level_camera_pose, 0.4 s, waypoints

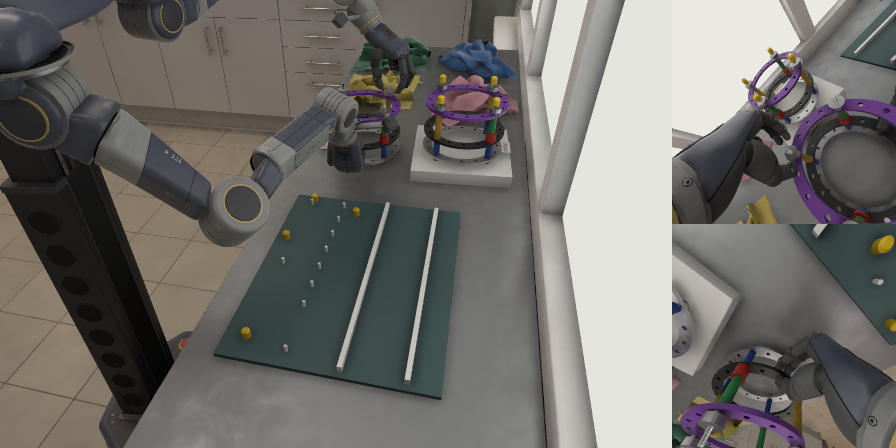R 27 589 1035, 19 31 93, -6 95 -30, 0, tips 15 39 123, 23 54 125, 6 52 126, -10 43 56, -22 42 51. L 109 494 1167, 0 100 1, -90 -1 44, 34, tips 15 -22 124, 23 -72 125, 6 -72 125, -10 -39 65, -22 -39 59. Base. Camera 641, -3 62 79, 100 4 0
R507647509519531593494595470000t500500500i500500500m500500500r500500500l500500500 L527623542500600501410499544034t500500500i500500500m500500500r500500500l500500500 B500500500

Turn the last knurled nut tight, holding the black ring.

Rt502525488i499491497m498476482r500499500 L527623541500600500401500487035r500499500l501500500
